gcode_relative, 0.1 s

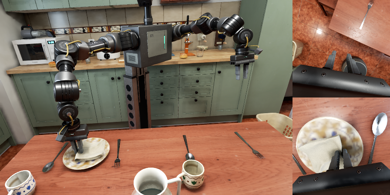R 281 -754 28, 0 0 -100, -63 -78 0, 12. L 698 23 244, 16 -5 -99, -57 -82 -5, 33. Camera 922 -953 535, -64 65 -41, 73 68 -5

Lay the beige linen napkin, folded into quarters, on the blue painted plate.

T1 G91 G1 X-1.6 Y-2.0 Z-0.8 A0.0 B0.0 C0.0 S27.6
